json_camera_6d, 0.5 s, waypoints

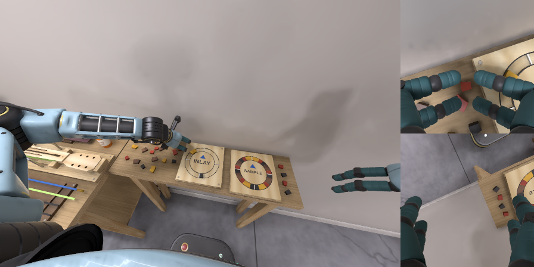R 408 155 317, 0 66 75, -82 -43 38, 112, tips 19 -66 131, 19 66 131, -19 66 131, -19 -66 131. L -93 40 626, 26 23 94, 87 37 -33, 13, tips 18 14 109, 19 -14 109, -19 -14 109, -19 14 109. Base. Camera 548, 0 -66 -75
{"right": {"position": [0.408, 0.155, 0.317], "rotation": [-0.570, 0.614, -0.547, -0.822, -0.428, 0.376], "gripper": 0.112, "thumb": [0.019, -0.066, 0.131], "index": [0.019, 0.066, 0.131], "middle": [-0.019, 0.066, 0.131], "ring": [-0.019, -0.066, 0.131]}, "left": {"position": [-0.093, 0.040, 0.626], "rotation": [0.428, -0.897, 0.106, 0.866, 0.375, -0.330], "gripper": 0.013, "thumb": [0.018, 0.014, 0.109], "index": [0.019, -0.014, 0.109], "middle": [-0.019, -0.014, 0.109], "ring": [-0.019, 0.014, 0.109]}, "base": [0.000, 0.000, 0.000]}

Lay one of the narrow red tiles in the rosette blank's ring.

{"right": {"position": [0.408, 0.155, 0.317], "rotation": [-0.570, 0.614, -0.546, -0.822, -0.429, 0.375], "gripper": 0.112, "thumb": [0.019, -0.066, 0.131], "index": [0.019, 0.066, 0.131], "middle": [-0.019, 0.066, 0.131], "ring": [-0.019, -0.066, 0.131]}, "left": {"position": [-0.089, 0.045, 0.652], "rotation": [0.422, -0.901, 0.100, 0.870, 0.372, -0.322], "gripper": 0.013, "thumb": [0.018, 0.014, 0.110], "index": [0.019, -0.015, 0.109], "middle": [-0.019, -0.015, 0.110], "ring": [-0.019, 0.014, 0.109]}, "base": [0.000, 0.000, 0.000]}
